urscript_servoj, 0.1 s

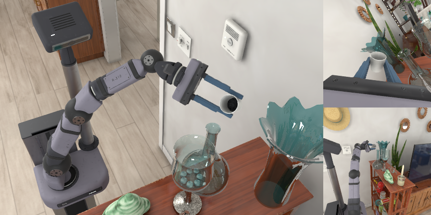R joints -72 19 41 -49 55 -87, 398 504 281, 82 54 -18, 23 -60 -77, 49. Torso joints 812. Camera 880 29 943, -61 32 -72, 45 90 1
servoj([-1.2589, 0.3253, 0.7227, -0.8516, 0.9549, -1.5224])
rq_move(158)
set_torso([0.812])

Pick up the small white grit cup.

servoj([-1.2239, 0.2714, 0.7887, -0.8318, 0.8976, -1.4511])
rq_move(185)
